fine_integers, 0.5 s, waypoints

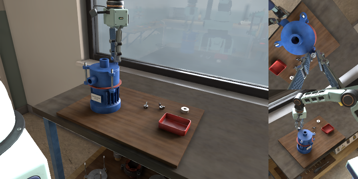R 538 326 214, 1 0 -100, 23 97 1, 24. Base. Camera 58 -273 423, 64 64 -42, 72 -69 4
53848,32579,21411,3615,31143,70,2355,0,0,0

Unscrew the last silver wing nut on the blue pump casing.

53855,32574,21408,-14487,27794,92,2341,6,3,1
